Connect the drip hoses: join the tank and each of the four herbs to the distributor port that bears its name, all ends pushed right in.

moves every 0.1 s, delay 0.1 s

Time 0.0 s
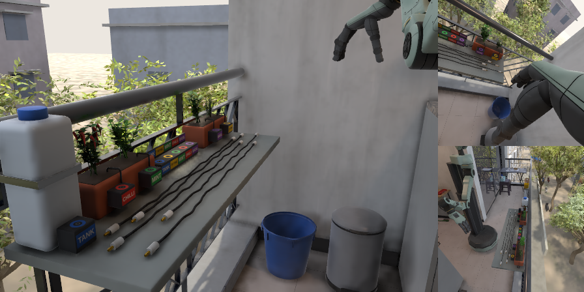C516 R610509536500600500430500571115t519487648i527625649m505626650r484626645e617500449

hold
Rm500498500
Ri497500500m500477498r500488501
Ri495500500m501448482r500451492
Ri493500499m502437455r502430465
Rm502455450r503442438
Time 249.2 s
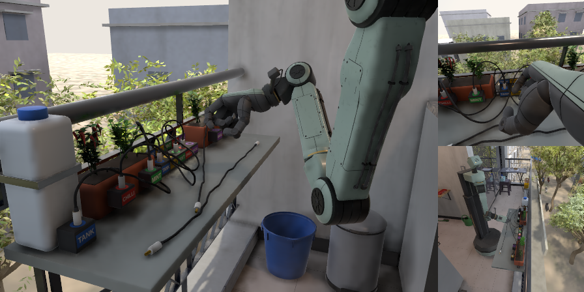C516 R499557477449576460426485566022t522527629i523584631m508552590r487548580e564578420

R487509455502484495500t500504499i501495498m500500498r500500498
R488513456502484495500t500501500i500498500m499500500r500500499
R488517457503484495500t500503500i501496500r500500501
R489523460503484494500t500503501i501496501m500500501r500500501
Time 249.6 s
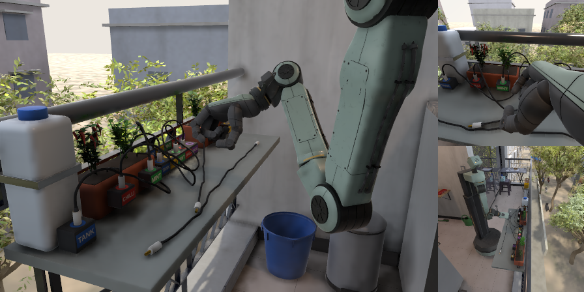C516 R494561457465581453412489546017t522530628i523580630m508552589r487548579e563579414

R490529465503484494500t500504500i500496500
R492535473503484495500t500504500
R494537481503484495500t500500499i500498499
R496530490503487495500t500504498i501494498m500500497r500500498
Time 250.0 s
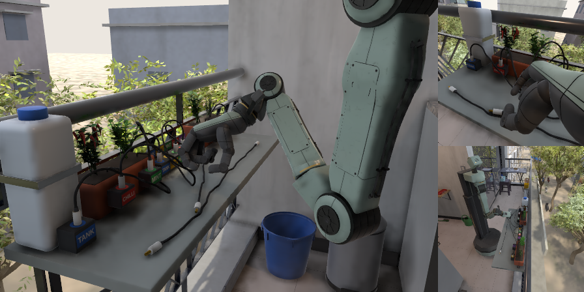C516 R491574441484586451403496523011t523534629i523577630m508552590r487548580e564580407

R498521497503491496500t500499500i500501500m499500500r500499500
R499511500502495498500t499500500i500499500m500500501r500500501
R500503500t499500501i499503501r500500501
Rt500501501
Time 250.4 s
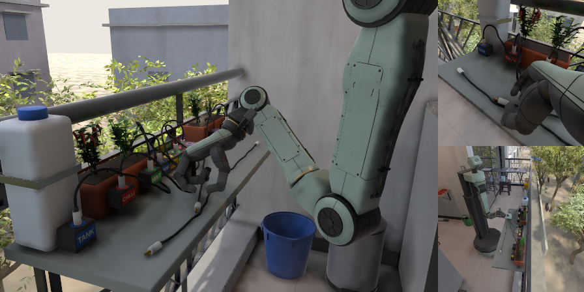C516 R490584439497588453400501508009t522535628i524575630m508552589r487548580e563580407

hold
R499501499
R497506495499500501500
R495511491499499501500
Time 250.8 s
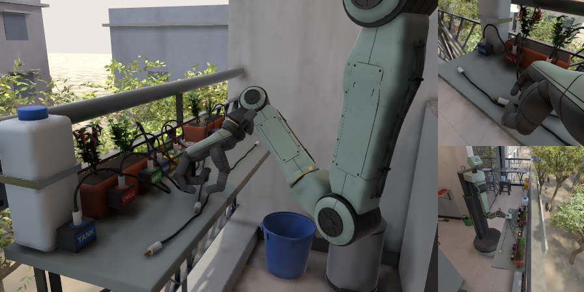C516 R490584439497588453400501508009t522536629i523576630m508552590r487548580e564580406

R496513491499499501500
R497512495
R494507498
R489502500
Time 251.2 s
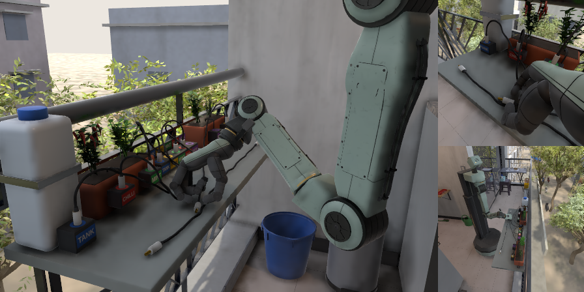C516 R488589435496588452400500507009t522536629i523576630m508552590r487548580e566580403

R487500501
R487500501500500500500
R488500501
R489500501
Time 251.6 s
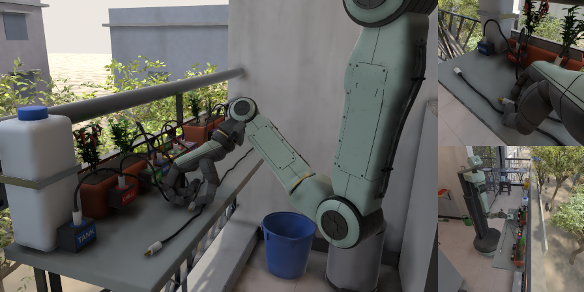C516 R483590436496588452400500507009t522536629i523576630m508552590r487548580e564580405

R496499500
R503499500
R505500500
hold
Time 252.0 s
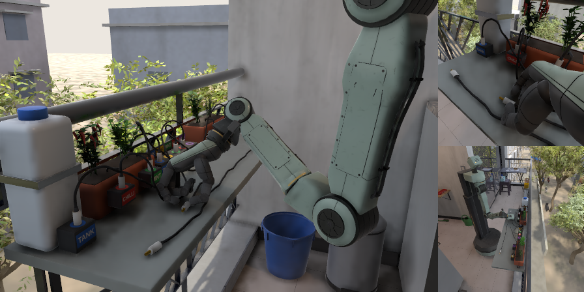C516 R481590436496588452400500507009t522536629i523576630m508552590r487548580e563580406

hold
hold
R501502500500504500500
R502504501500509500500
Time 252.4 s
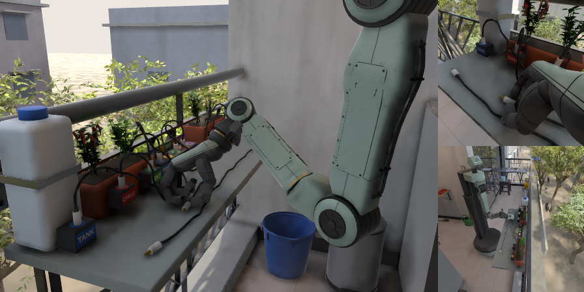C516 R482590436496588452400499507009t522536629i523576630m508552590r487548580e563580406

R502504500500511500500
R501504500500510499500
R500503500500506499500
R500501500500502500500
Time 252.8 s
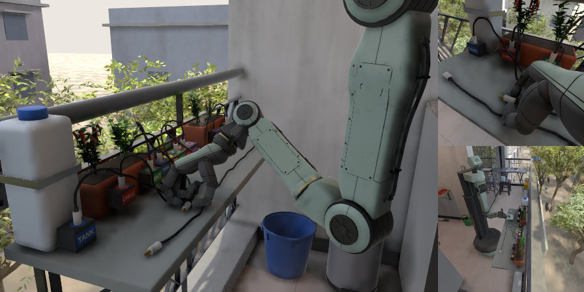C516 R482591436490588453402500521009t522536629i523576630m508552590r487548580e567580401

hold
Rt500502499i500499500
Rt500505499i501495500
Rt500504500
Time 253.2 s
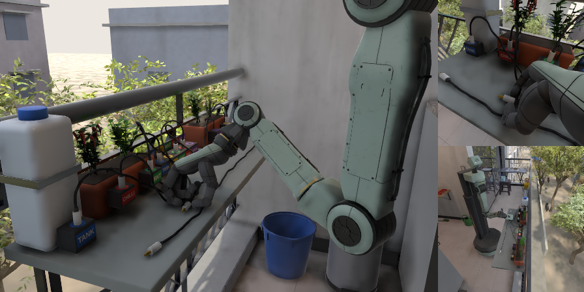C516 R482591436489588453403500523009t522536629i523576630m508552590r487548580e568580400

Rt500503500i501495500
Ri500495500
Ri500495500
Rt500499500i499500500
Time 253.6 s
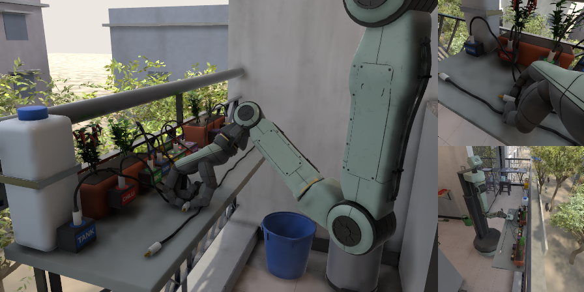C516 R482591436489588453403500523002t523540629i525570631m508552590r487548580e568580400

Rt500506497i501494497m500500498r500500498
Rt501513494i502488493m500499496r500500496
Rt502518491i504483490
Rm500500496r500500496
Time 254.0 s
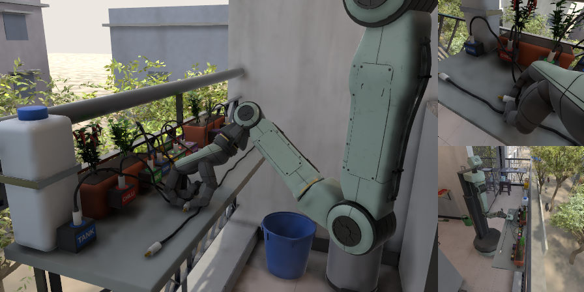C516 R482591436489588453403500523000t522541628i525568630m508552588r487548578e568580400

Rt502516493i503485492m500500496r500500497
Rt501512495i502489494m500500496r500500497
Rt501508497i502492496m500500496r500501497
Rt501510496i502490495m500500496r500501497
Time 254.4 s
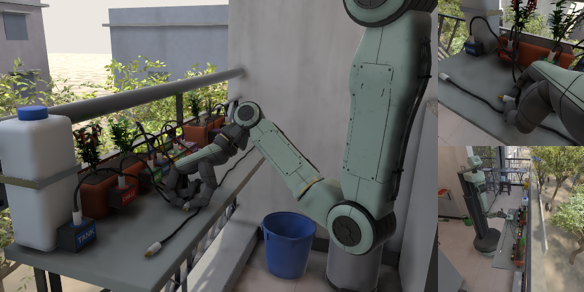C516 R482591436489588453403500523000t523542628i525568631m508552583r487548574e568580400

R500499500t501509496i502491495m500500496r500501497
R499494500502499500500t501510496i502490495m500500497r500501497
R499487501504497501500t501511495i502489494m500501498r500501497
R499482502508494502500m500501498r500501498
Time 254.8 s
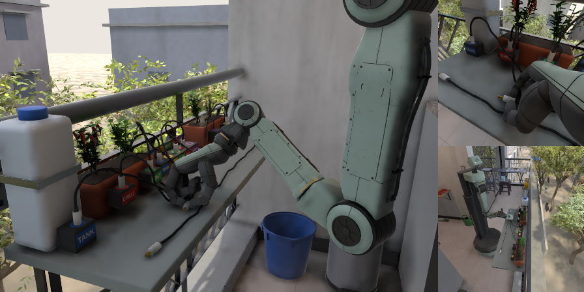C516 R482590436489588454403500523000t523542628i525568631m508552578r487550570e568580400

R499479503512491503500m500502499r500502499
R499476505513490503500m500501499
R499474507513490503500
R498473509514490503500
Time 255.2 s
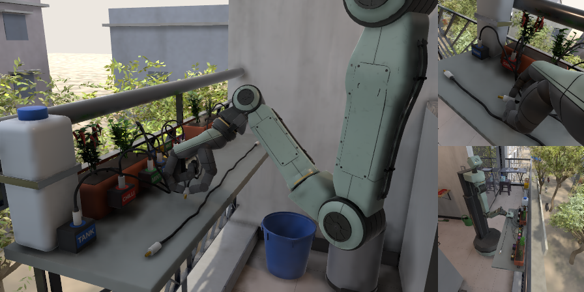C516 R482582438490594467401493510000t522542628i525568631m508554576r486552567e564580405

R498473510514490504500
R498474512513491504500t501512494i502488493
R498475513512491504500
R497477516512491504500
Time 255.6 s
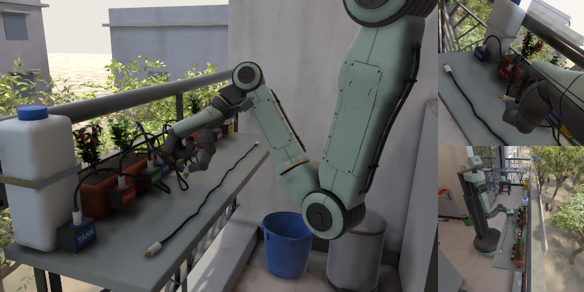C516 R481570443488598486401487494000t522542628i525568631m508554576r486552568e557579412

R497480518513491504500t501511495i501489494
R497483521513491505500t501509496i501491495
R497485523512492505500
R497488525512492505500
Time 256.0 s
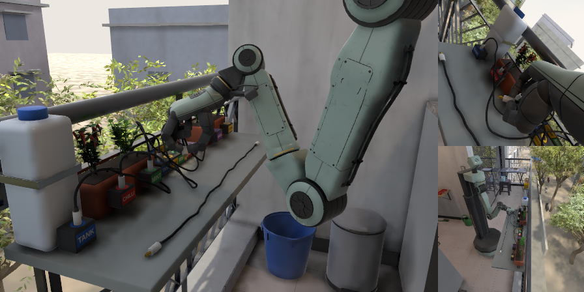C516 R479561452482598504404483477000t522542628i525568631m508554576r486552568e551577421

R496491526512492505500
R496494526512492505500t501511495i501489494
R496496526512492506500
R496498527512492506500t502513494i502487493
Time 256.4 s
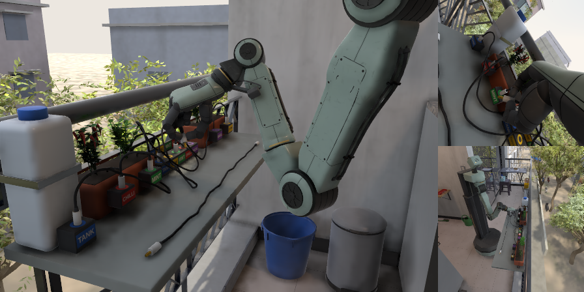C516 R477557464473595518409481462000t522542628i525568631m508554576r486552568e549575427

R497499527512492506500t502515493i503485492
R496501527512492506500t502516492i503484491
R495503526512492506500t502515492i503485491
R494505526512492507500t501511495i501489494m500501499r500500499
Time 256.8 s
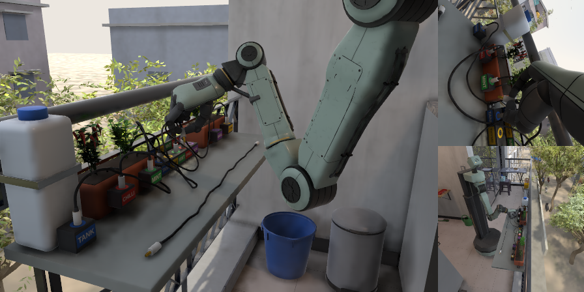C516 R475556476461587530417481448000t522542629i525567631m508554576r486552568e550574431

R493506525512492507500t501509496i500491495
R492508524512492507500
R490511523512492507500
R490513522511492507500t501510495i502490494m500499501
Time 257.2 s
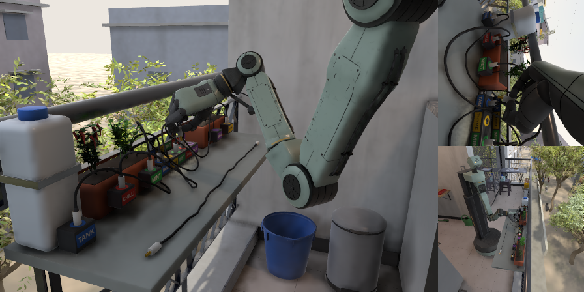C516 R471558488448576539426484434000t522542629i524567631m508555575r487552567e551574432

R489514521511491508500t501511495i502489494r500500501
R489516518512491508500t501512494i502489493
R489517516512491508500i503488493
R490516513511491509500t502514493i503486492
